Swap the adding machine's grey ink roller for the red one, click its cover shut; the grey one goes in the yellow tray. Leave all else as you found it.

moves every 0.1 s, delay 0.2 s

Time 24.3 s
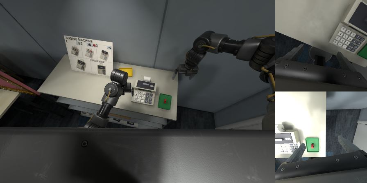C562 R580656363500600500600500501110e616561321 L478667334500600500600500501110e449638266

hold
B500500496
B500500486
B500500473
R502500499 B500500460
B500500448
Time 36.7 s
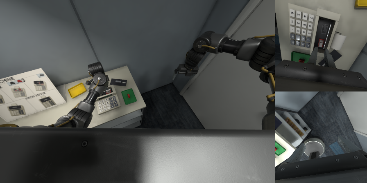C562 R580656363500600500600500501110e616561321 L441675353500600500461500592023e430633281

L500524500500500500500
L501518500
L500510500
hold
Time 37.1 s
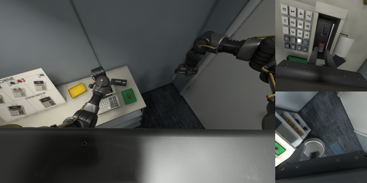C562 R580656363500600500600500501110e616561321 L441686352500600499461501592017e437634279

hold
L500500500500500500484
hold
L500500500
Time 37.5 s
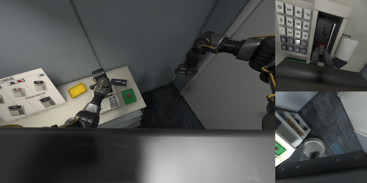C562 R580656363500600500600500501110e616561321 L441688352500600500461500592016e439634279

hold
L500498500
L500488500
L500477500
L499473500
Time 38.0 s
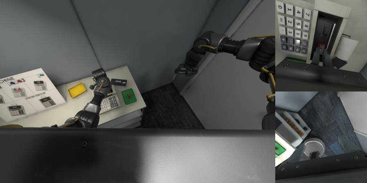C562 R580656363500600500600500501110e616561321 L441688352500600500461501592011e439634279

L500476499
L500485500
L500494500
hold
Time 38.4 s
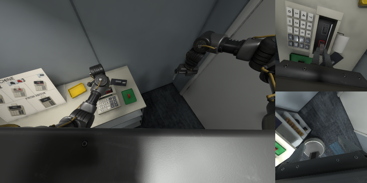C562 R580656363500600500600500501110e616561321 L441678352500600500461500592011e432633280

hold
hold
L498488500
L493477501
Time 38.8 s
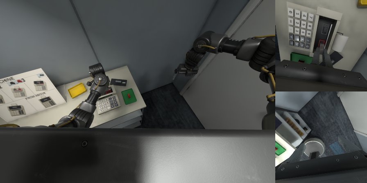C562 R580656363500600500600500501110e616561321 L441677352500600500461501592011e431633281

L476475503500502500500
L460483504500504500500
L448490506500505500500
L445496507500505500500
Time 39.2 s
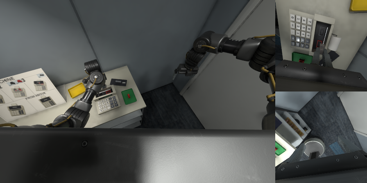C562 R580656363500600500600500501110e616561321 L435669353500600500462500593011e426631282

L444500507500505500500
L445501506500504501500
L445502506500504501500
L445504506500505501500
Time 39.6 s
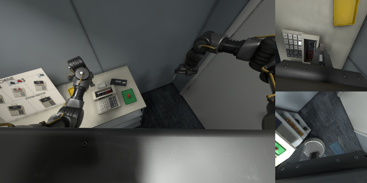C562 R580656363500600500600500501110e616561321 L413668355501600500469500595011e420630283

L446510506500505501500
L447515506501504501500
L450522506501503501500
L454525505
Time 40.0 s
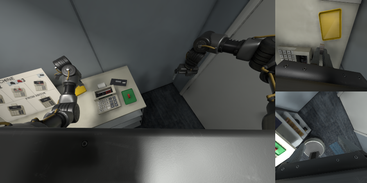C562 R580656363500600500600500501110e616561321 L390671357500600499475501597011e415626287

L466522504500501501500
L478516503
L489509502
L494504500
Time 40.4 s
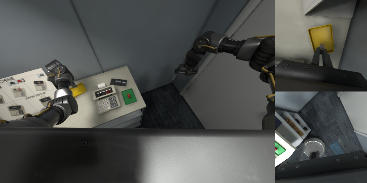C562 R580656363500600500600500501110e616561321 L374680359500600500478501597011e413621294

L499500500500501500500
hold
hold
L500500500
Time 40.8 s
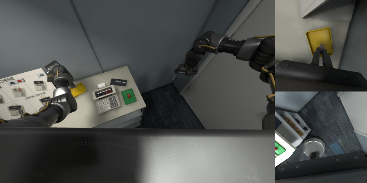C562 R580656363500600500600500501110e616561321 L371682359500600500478500598011e412619296

hold
L500506500
L500518500
L501525500501499500500
L501526500
L500519500
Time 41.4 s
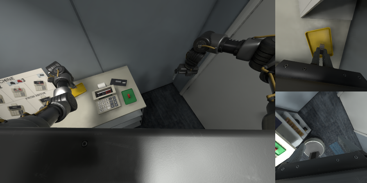C562 R580656363500600500600500501110e616561321 L371685359500600499479501598011e412619297

L499512500
L499505500500500500513
L500502499
hold
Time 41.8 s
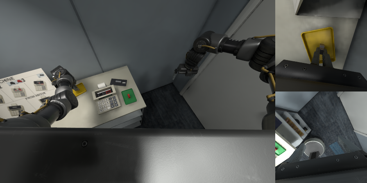C562 R580656363500600500600500501110e616561321 L372693359500600500478500597011e413617298

hold
hold
hold
L500487500
L501474500
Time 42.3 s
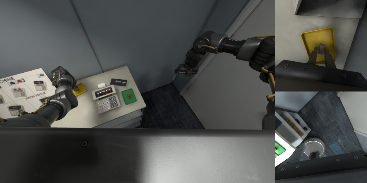C562 R580656363500600500600500501110e616561321 L372694359500600500478500597024e413617299

L508461499500501501500
L518456497500503500500
L533462495500512500500
L544475494500522500500
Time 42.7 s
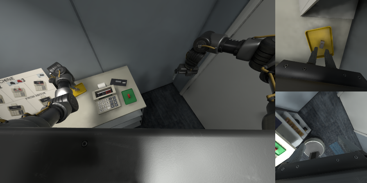C562 R580656363500600500600500501110e616561321 L374682359499600500478499598024e413620295

L552488493499526499500
L556495492499526499503
L556500492499524500500
L556501492499524500500
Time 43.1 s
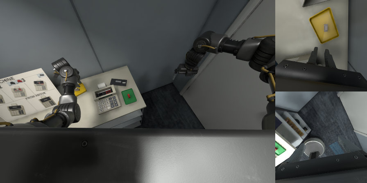C562 R580656363500600500600500501110e616561321 L392673357500600501507499600024e416627287

L557501492499524499500
L557500492500524499500
L557500492500524499500
L556500492500524499500
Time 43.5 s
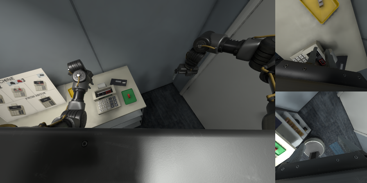C562 R580656363500600500600500501110e616561321 L415673354499600500541500591027e424632281

L556500492500524499500
L556501492500523500503
L556502492500523500500
L557504492500523500500
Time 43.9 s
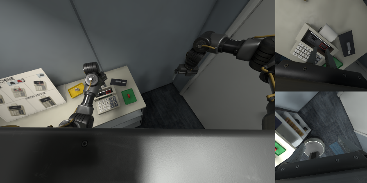C562 R580656363500600500600500501110e616561321 L438673351500600501569500572027e432635277

L555506492500519499500
L555508492499515499500
L554509493500513500500
L551510493500511500500
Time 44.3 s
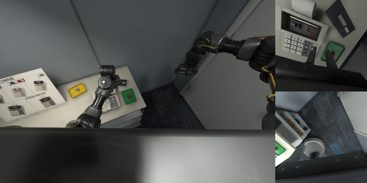C562 R580656363500600500600500501110e616561321 L461675348500600500587500549030e441635275

L541509494500509499500
L528506496500506499500
L515503498
L506501499500501500500
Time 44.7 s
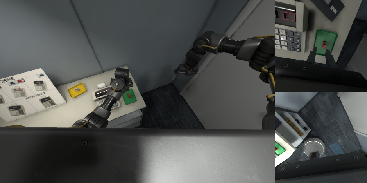C562 R580656363500600500600500501110e616561321 L480679346500600500594500535030e449635276

hold
hold
hold
L500509500
L500519501500499499500
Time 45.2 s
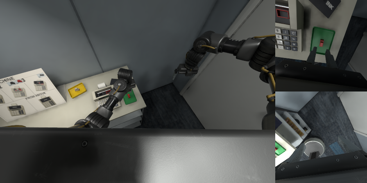C562 R580656363500600500600500501110e616561321 L483679346500600500594500534030e452634276

L500526501500498499500
L500528501500498499486
L500525500
L501518500
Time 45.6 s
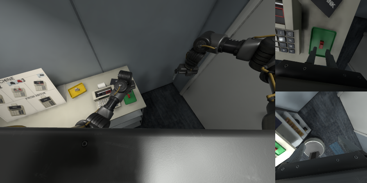C562 R580656363500600500600500501110e616561321 L483686346500600500594500535030e453634275

L500509500
hold
hold
L500500500501500500484
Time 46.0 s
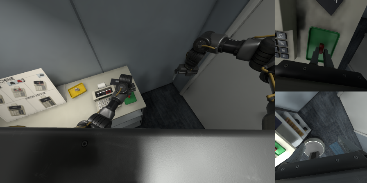C562 R580656363500600500600500501110e616561321 L483694346501600500593499536016e455634275

L500500500
hold
hold
L500498500
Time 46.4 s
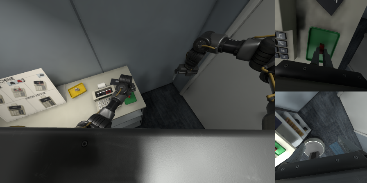C562 R580656363500600500600500501110e616561321 L483694346501600500593499536011e455634274

L500491500
L500484500
L499481500
L500483500
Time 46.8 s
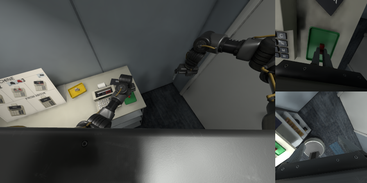C562 R580656363500600500600500501110e616561321 L483692346501600501593499536011e454634274

L500489500
hold
hold
hold
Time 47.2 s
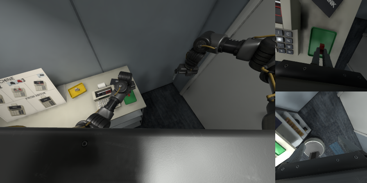C562 R580656363500600500600500501110e616561321 L483686347501600501593499536011e453634275

L491493501500494500500
L481485502500487500500
L471480504500480500500
L467481505499475500500
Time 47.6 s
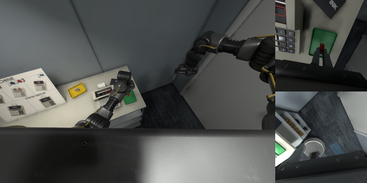C562 R580656363500600500600500501110e616561321 L481684347501600501591499541011e452634275

L469485505499472500500
L475490504499472501500
L478494504500472501500
L478495504500472500500
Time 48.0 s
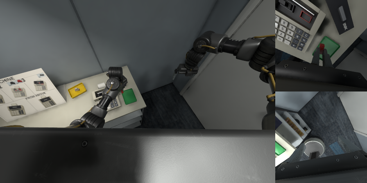C562 R580656363500600500600500501110e616561321 L469677348501600500571499570011e446635276

L477496503500472500500
L478497503500472500500
L478497504500472501500
L478497504500472501500
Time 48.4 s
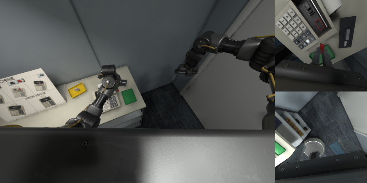C562 R580656363500600500600500501110e616561321 L460675350501600500537499593011e440634278

L477497503500473500500
L477498503500473500500e490499501
L478497503500473500500
L479498503500474500500
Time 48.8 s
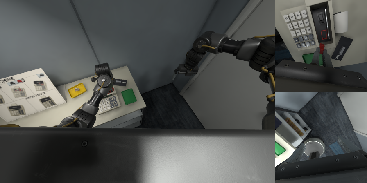C562 R580656363500600500600500501110e616561321 L450674351500600501498500600011e434633279

L483498503500479500500
L489499502500486500500
L494499501500492501500
hold
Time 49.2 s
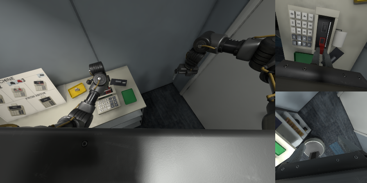C562 R580656363500600500600500501110e616561321 L443673352500600500465500594011e430633281

L500499500500499500500
L500500499
hold
hold
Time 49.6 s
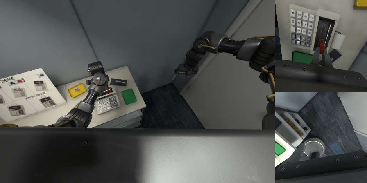C562 R580656363500600500600500501110e616561321 L441673353500600500460499592011e429632281

hold
L500506500502500499500
L501513500506500499500
L501519499509500499500
L501521499510500499500
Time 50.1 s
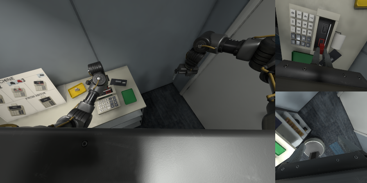C562 R580656363500600500600500501110e616561321 L441674352500600501460499592011e430633280

L500519499509500499500
L500516499508500499500
L500511500505500500500
L500507499
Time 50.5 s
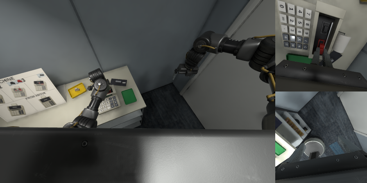C562 R580656363500600500600500501110e616561321 L442682352502599514460488591011e437637272

L500503500
L499502499
L499501498499500500500
L499501497497500500500
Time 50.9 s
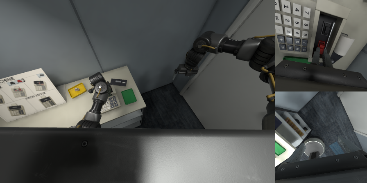C562 R580656363500600500600500501110e616561321 L442685352502598518460484590011e441638269

L500501499493500501500
L500502501490500501500
L500504502488500501500
L500504502489500501500
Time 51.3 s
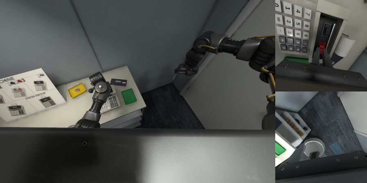C562 R580656363500600500600500501110e616562321 L441685352501599514461488591011e439637271

L501505501
L501504501
L501504500500500500500
L500503500
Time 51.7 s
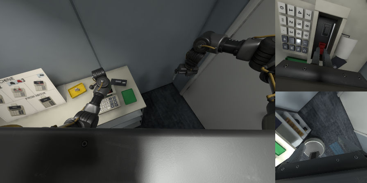C562 R580656363500600500600500501110e616561321 L442687352500600499461501592011e438634278

hold
hold
L500500500500500500513
hold
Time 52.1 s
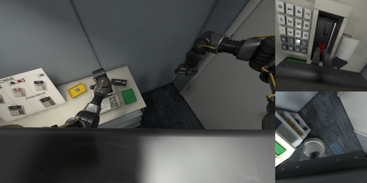C562 R580656363500600500600500501110e616561321 L442689352500600499461501592011e439634279

hold
hold
L500498500
L500488500
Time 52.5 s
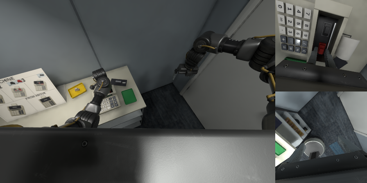C562 R580656363500600500600500501110e616561321 L442689352500600499461501592024e439634279

L500475501
L502460505
L506454511500502500505
L513461523500511500500
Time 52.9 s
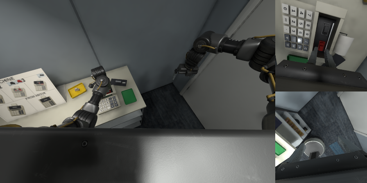C562 R580656363500600500600500501110e616561321 L442682353500600500461500592024e436634280

L520477533500522500510
L525494540500528500500
L525507543500528500500
L523521540500521500500
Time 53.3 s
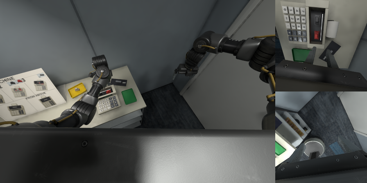C562 R580656363500600500600500501110e616561321 L448669363500600500480500598034e435628289

L520531534501513500500
L514530523501507500500
L509524514501504500500
L504514507501502500500
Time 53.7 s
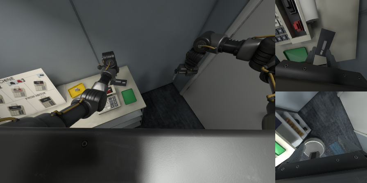C562 R580656363500600500600500501110e616561321 L456678378500600499507501600034e449618302

L501506502
L500501501
L500501500501500500500
hold
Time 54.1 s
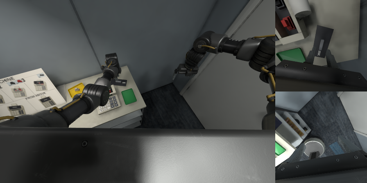C562 R580656363500600500600500501110e616561321 L458683381500600499509501600034e453613307

hold
hold
L499509501
L499518501
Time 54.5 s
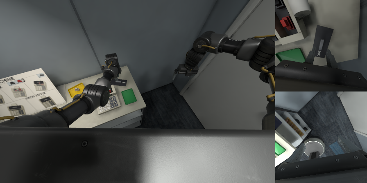C562 R580656363500600500600500501110e616561321 L458683381500600500510500600034e453613306

L500526502
L500528502500500500484
L500524502
L500518500e493481516
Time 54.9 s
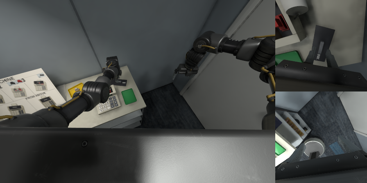C562 R580656363500600500600500501110e616561321 L458691382500600500510500600034e453610309

L500509500e495490509
Le498497503
hold
L500500500500500499482
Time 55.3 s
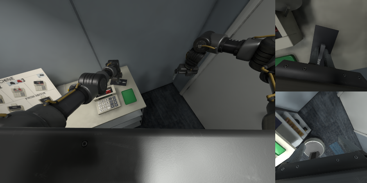C562 R580656363500600500600500501110e616561321 L458697382499600500510500600018e451602316

hold
hold
L500500499500500500500
L500499500
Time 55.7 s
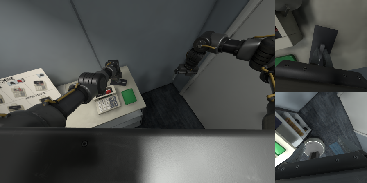C562 R580656363500600500600500501110e616561321 L458697382500600500510500600013e451602316

L500494500
L500488500
L500486499
L500486499
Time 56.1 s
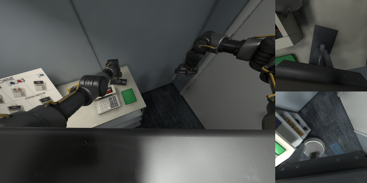C562 R580656363500600500600500501110e616561321 L458696382500600500509500600013e452604314

L500492499
hold
hold
L500487501
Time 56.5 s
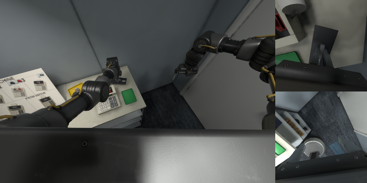C562 R580656363500600500600500501110e616561321 L458691382500600500510500600013e453609310

L499472500
L497458496
L493451490500498500500
L484457478499490500500
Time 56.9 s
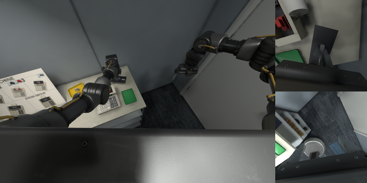C562 R580656363500600500600500501110e616561321 L458684382500600500509500600013e453612308

L475470467499482500500
L469485458499478500500
L465496454499477500500
L465505453499479500500
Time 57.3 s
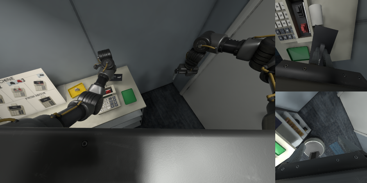C562 R580656363500600500600500501110e616561321 L451668372500600501493499600013e444621299

L467510456499482500500
L474512466499487500500
L481511477499492500500
L490507488499496500500
